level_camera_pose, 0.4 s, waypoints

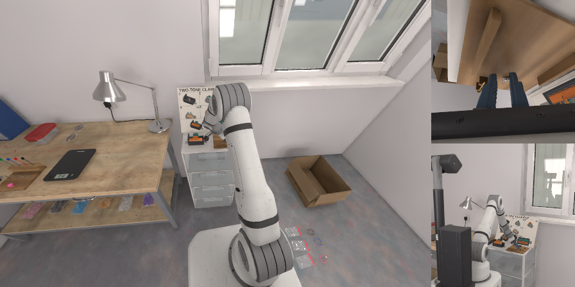R 79 641 696, 49 82 30, -53 1 85, 17. Camera 1551, 0 70 71, 100 0 0
R520660424549582530447501585017

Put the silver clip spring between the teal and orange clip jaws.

R520661424549582530447501585014
